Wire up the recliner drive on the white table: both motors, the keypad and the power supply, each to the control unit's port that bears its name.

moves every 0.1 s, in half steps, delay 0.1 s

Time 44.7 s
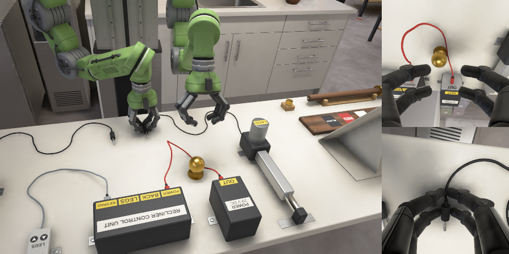C538 R467654443501600500592499539000t519494647i518509647m482515647r482485646e404616479 L514620406505595469596504529040t518528631i518472631m482472631r482528631e500610483

Rt500506499i500492499
Rt500507497i500490496m500492497r500507498
Rt500518490i500475486m500476489r500522490
Rt500527482i500462474m500464479r500535480
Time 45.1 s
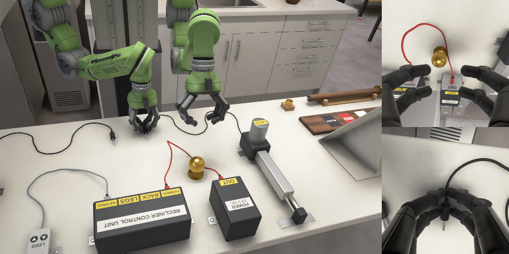C538 R467653443501600500592499539000t519495648i518508648m482514647r482484646e404615479 L514620406505595469596504529040t518528631i518472631m482472631r482528631e500610483

R498490502t500529480i500459470m500462475r500537477
R498466502t500528482i500461472m500462476
R498450502m500463476
R500448502
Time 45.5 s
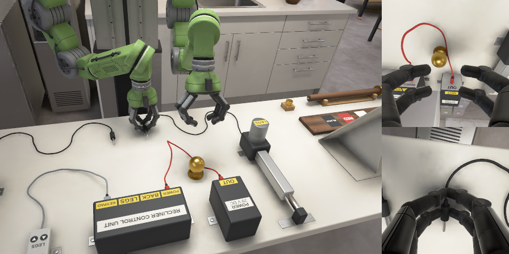C538 R467651443500600500592499539000t519498646i518506647m482512646r482487645e404614479 L514620406505595469596504529040t518528631i518472631m482472631r482528631e500610483

R500462502
R500480502
Ri500460471
hold
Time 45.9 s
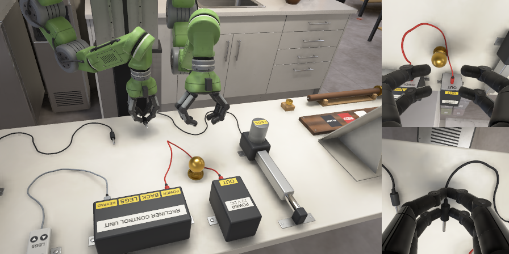C538 R467643443501600500592499539000t519498646i518507647m482512646r482487645e405609479 L514620406505595469596504529040t518528631i518472631m482472631r482528631e500610483

hold
hold
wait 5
R497500478494500496500
R495500452489500489500e496510500
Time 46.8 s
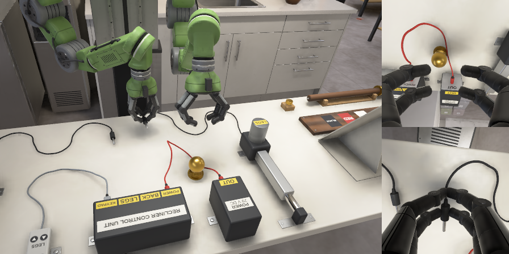C538 R467643443500600500592500539000t519498646i518507647m482512646r482487645e405609479 L514620406505595469596504529040t518528631i518472631m482472631r482528631e500610483

R492498425485502485500e494508500
R493500409483502481500e498510494
R492500397485502485500
R492498393487502489500
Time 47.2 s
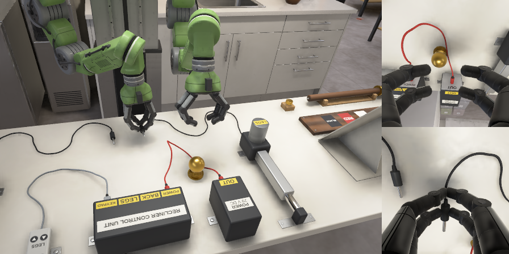C538 R467643428510599491592494539000t519498646i518507647m482512646r482487645e404611478 L514620406505595469596504529040t518528631i518472631m482472631r482528631e500610484

R494496391490502495500
R494498391494502502500
R494498391502504506500
R494498391507504510500
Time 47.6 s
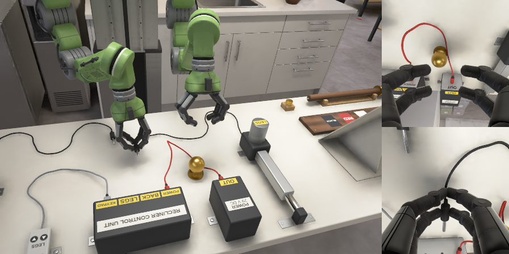C538 R465643405514598485592493538000t519498646i518507647m482512646r482487645e411611469 L514620406505595469596504529040t518528631i518472631m482472631r482528631e500610483

R496496394513502513500
R495496402515502515500
R496496424513502513500
R497496448509500511500
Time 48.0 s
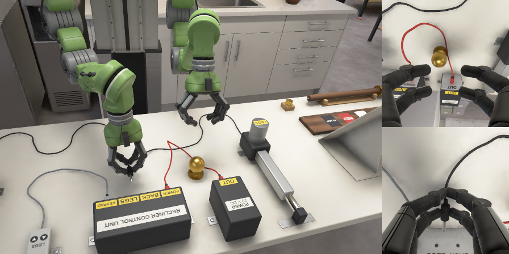C538 R464643383504600495593498536000t519498646i518507647m482512646r482487645e421603449 L514620406506595469596504529040t518528631i518472631m482472631r482528631e500610484

R497498476506500506500
hold
R498498504
hold
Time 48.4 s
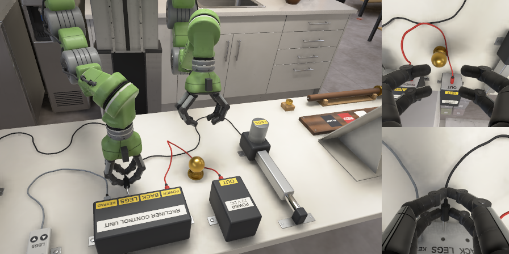C538 R464643376499600501594500535000t519498646i518507647m482512646r482487645e425597440 L514620406505595469596504529040t518528631i518472631m482472631r482528631e500610484

hold
hold
hold
R503498488498502498500
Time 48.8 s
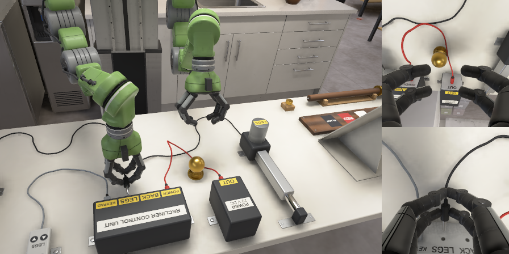C538 R464643376499600500594500535000t519498646i518507647m482512646r482487645e425598440 L514620406505595469596504529040t518528631i518472631m482472631r482528631e500610484

R505498478
R505498474
R505498480
R505498482
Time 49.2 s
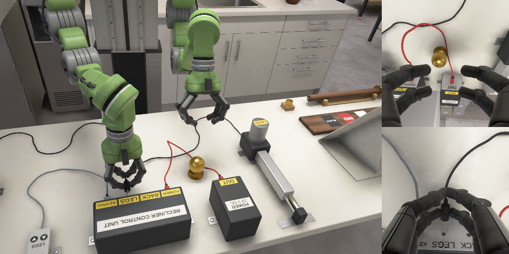C538 R465643372500600500594500535000t519498646i518507647m482512646r482487645e426596437 L514620406505595469596504529040t518528631i518472631m482472631r482528631e500610484

R505496482
R503496480
R503496478
R505496478
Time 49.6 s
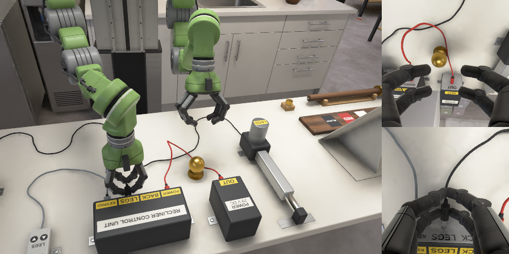C538 R466643368500600500594500534000t519498646i518507647m482512646r482487645e428594434 L514620406505595469596504529040t518528631i518472631m482472631r482528631e500610484

R505496476
R505494474
R506492472
R505496478
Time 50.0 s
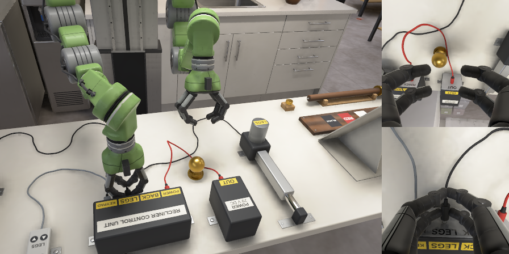C538 R467643365500600500594500534000t519498646i518507647m482512646r482487645e429591430 L514620406506595469596504529040t518528631i518472631m482472631r482528631e500610484

R503496486
hold
hold
R500496498
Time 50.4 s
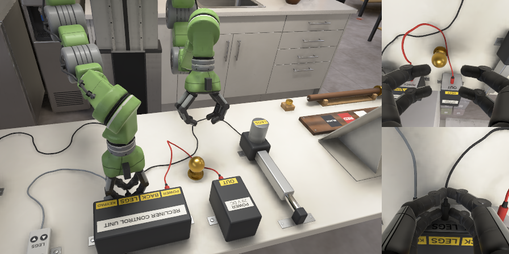C538 R468643363500600501594500534000t519498646i518507647m482512646r482487645e430590429 L514620406505595469596504529040t518528631i518472631m482472631r482528631e500610483

R498498504
R498500504
hold
hold
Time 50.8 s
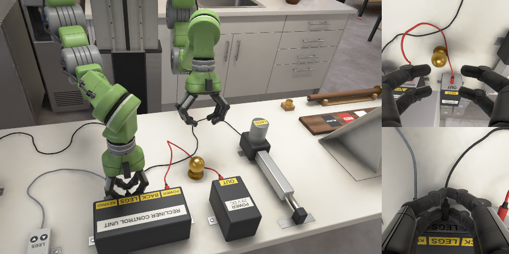C538 R468643363500600500594500534000t519498646i518507647m482512646r482487645e429591430 L514620406505595469596504529040t518528631i518472631m482472631r482528631e500610483

R500498502500500500500t500526483i500461472m500464477r500536479
R500498500t500517489i500471482m500473485r500527486
Rt500498497i500494494m500492495r500509496
Rt500484500i500511499m500507500r500495501
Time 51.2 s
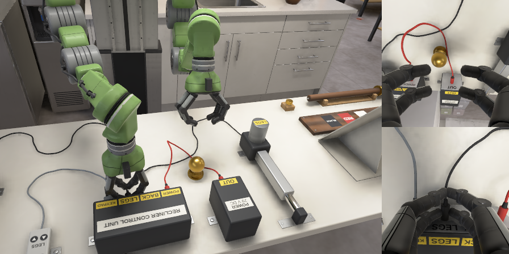C538 R468643363500600500594500534000t519498646i518507647m482512646r482487645e429591430 L514620406505595469596504529040t518528631i518472631m482472631r482528631e500610484

Rt499483501i500513500m500509501r500493501
Ri500513502m500509501r500492501
Rt500495501m500505501r500495501
Ri500503500m500501500r500499500
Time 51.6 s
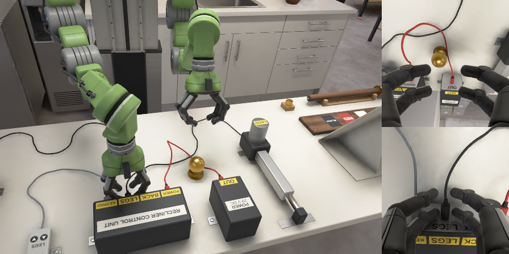C538 R468643363500600500594500534020t518481647i518517646m482519646r482481646e429591430 L514620406505595469596504529040t518528631i518472631m482472631r482528631e500610484

R498494504
R496474508
R493456518496502498500
R481456547488502493500
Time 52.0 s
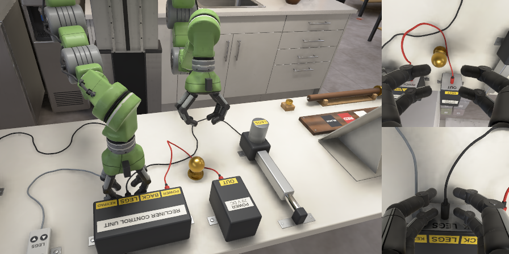C538 R468641364500600500594500535024t519480647i518520646m482521647r482480646e429591430 L514620406505595469596504529040t518528631i518472631m482472631r482528631e500610484

R467470580483502489500t500499500i500501500r500499500
R458490602479502487500
R456506610479502487500
R456516612485502489500
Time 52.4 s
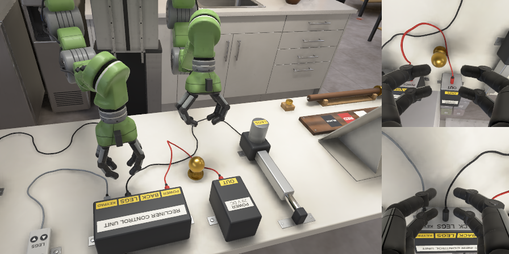C538 R462635377508599487594497533025t519479647i518520646m482521647r482479646e420601447 L514620406505595469596504529040t518528631i518472631m482472631r482528631e500610484

R458518610492502494500
R460518608500502498500
R458520606506502502500
R458518608512502505500
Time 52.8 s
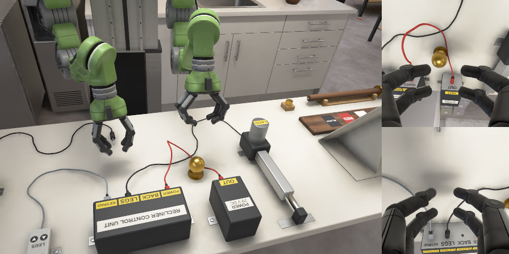C538 R454637400514597479594494532026t519479647i518521646m482521647r482479646e407611471 L514620406505595469596504529040t518528631i518472631m482472631r482528631e500610484

R458518608518502509500
R460516604521502513500
R465516596523502515500e464468542
R472514577521502513500
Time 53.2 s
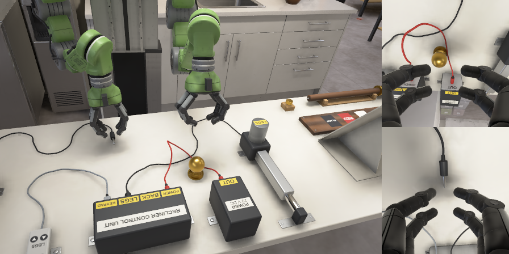C538 R445641422508599488595496530026t519479647i518521646m482521647r482479646e397610485 L514620406505595469596504529040t518528631i518472631m482472631r482528631e500610484

R481510553515502511500
R490506528510502507500
hold
R498502504 L500498502
